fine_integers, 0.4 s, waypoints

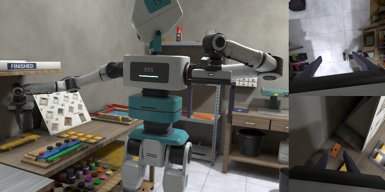R 219 -765 845, -31 -16 -94, -49 87 1, 54. L 380 330 1079, 0 0 -100, 0 -100 0, 128. Base. Camera 1231 440 1275, -91 -39 -15, -39 92 3
21914,-76527,84534,7086,-26980,1085,5354,37986,33040,107891,31414,2,11,12800,0,0,0

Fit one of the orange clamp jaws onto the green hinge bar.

20923,-77660,80154,6744,-26987,1266,5354,38000,33039,107897,31417,2,5,12800,1,0,0
